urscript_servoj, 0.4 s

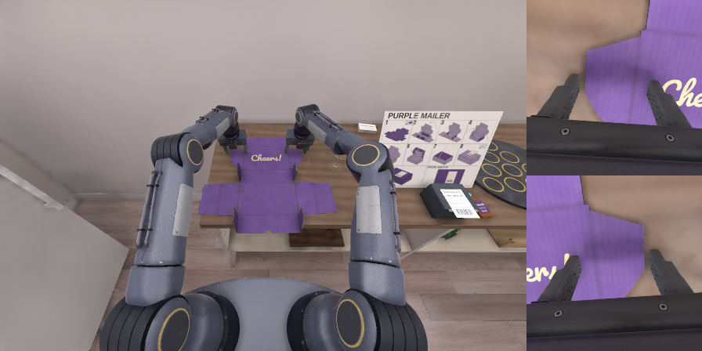R joints 7 76 36 38 -57 68 20, 715 -146 836, 18 6 -98, 1 -100 -6, 75. L joints -7 74 -3 39 -17 60 13, 712 119 836, 18 -6 -98, 1 -100 6, 75. Torso joints 505. Base. Head 0 52. Camera 49 0 1511, 61 0 -79, 0 -100 0
servoj([0.1197, 1.3288, 0.6246, 0.6703, -0.9888, 1.1836, 0.3544]) # right
rq_move(80) # right
servoj([-0.1237, 1.2855, -0.0535, 0.6733, -0.2942, 1.0475, 0.2306]) # left
rq_move(82) # left
set_torso([0.505])
set_base([0.000, 0.000, 0.0000])
set_head([-0.0003, 0.9082])

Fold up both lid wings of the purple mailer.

servoj([0.1196, 1.3680, 0.6086, 0.6585, -0.9917, 1.1496, 0.3569]) # right
servoj([-0.1166, 1.3356, -0.0553, 0.6423, -0.2962, 1.0361, 0.2236]) # left
set_base([0.000, 0.000, 0.0002])
set_head([-0.0018, 0.9081])
